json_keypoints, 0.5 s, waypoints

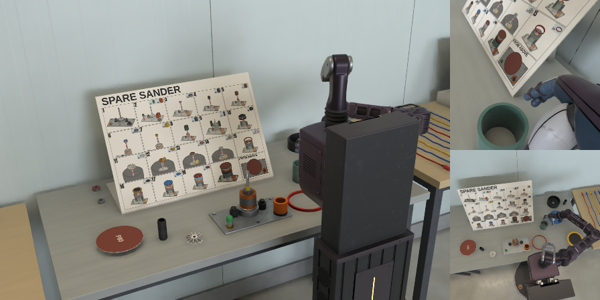R 431 -175 110, -27 33 -91, 77 63 0, 81, tips 13 -10 103, 20 88 104, 5 89 105, -8 34 56, -18 32 50. Base. Camera -1074 844 952, 83 -37 -42, -42 -91 -4
{"arm": {"points": [463.9, -214.1, 218.5, 392.5, -206.9, 110.0, 470.4, -143.2, 109.5], "thumb": [12.8, -9.6, 103.2], "index": [19.9, 88.3, 104.2], "middle": [5.2, 89.1, 105.1], "ring": [-8.4, 33.5, 55.5], "little": [-17.9, 32.4, 50.1]}, "base": [0.0, 0.0, 0.000]}

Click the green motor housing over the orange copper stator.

{"arm": {"points": [464.2, -188.4, 197.4, 392.8, -181.2, 88.8, 470.8, -117.6, 88.4], "thumb": [12.7, -10.0, 103.2], "index": [19.4, 88.7, 103.8], "middle": [5.2, 88.9, 105.1], "ring": [-8.5, 33.5, 55.1], "little": [-17.7, 32.5, 49.8]}, "base": [0.0, -0.2, 0.000]}
